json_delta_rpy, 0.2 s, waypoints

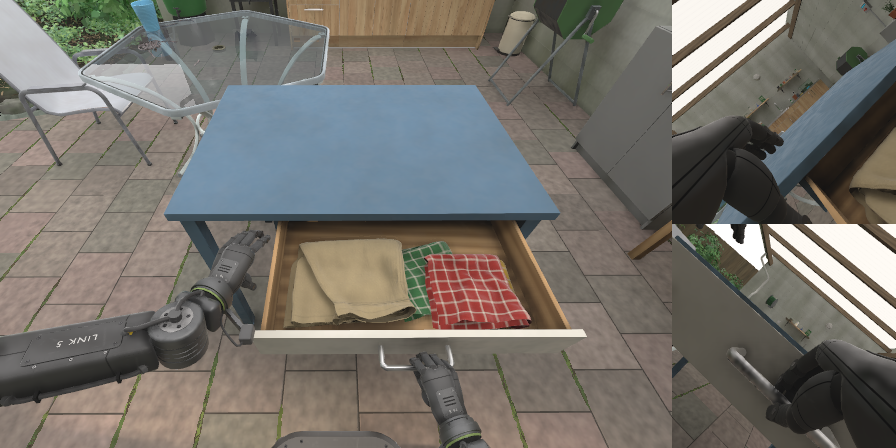R 287 -161 705, 63 14 -76, 75 17 64, 6, tips 13 30 105, 18 51 106, 4 48 105, -11 45 103, -24 45 92. L 445 152 846, 57 -16 -81, -78 22 -59, 81, tips 12 11 103, 17 -89 104, 3 -90 105, -11 -90 102, -23 -88 85. Base. Head 0 50. Camera 129 0 1339, 64 0 -77, 0 -100 0

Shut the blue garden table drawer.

{"right": {"position": {"x": -0.4, "y": 0.0, "z": 0.3}, "grip": 0.00, "thumb": {"thumb_x": 4.0, "thumb_y": 27.5, "thumb_z": -15.6}, "index": {"index_x": -1.0, "index_y": -17.6, "index_z": -8.1}, "middle": {"middle_x": 0.5, "middle_y": -12.3, "middle_z": -5.0}, "ring": {"ring_x": 0.9, "ring_y": -6.1, "ring_z": -2.5}, "little": {"little_x": 1.1, "little_y": -2.0, "little_z": -0.6}}, "left": {"thumb": {"thumb_x": -0.1, "thumb_y": -0.4, "thumb_z": 0.6}, "index": {"index_x": -0.1, "index_y": -0.2, "index_z": 0.5}, "middle": {"middle_x": 0.1, "middle_y": -0.2, "middle_z": 0.0}, "ring": {"ring_x": 0.1, "ring_y": -0.1, "ring_z": 0.0}, "little": {"little_x": 0.1, "little_y": -0.1, "little_z": 0.0}}, "base": {"forward": -0.1, "left": -0.1, "turn_left": 0.0}, "head": {"pan": -0.2, "tilt": 0.0}}
